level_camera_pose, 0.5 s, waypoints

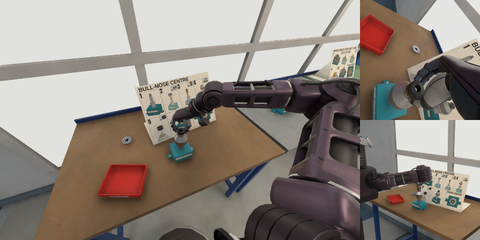R 3 359 333, 0 100 0, -94 0 33, 24, tips 12 21 104, 20 57 105, 6 57 105, -8 34 48, -18 34 43. Base. Camera 526, 0 67 74, 100 0 0
R501590333500600500406500533024t500500500i500500500m500500500r500500500l500500500 B500500500

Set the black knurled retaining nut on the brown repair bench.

R501589333500600500405500532009t501511497i500494498m500493497r499501499l500501499
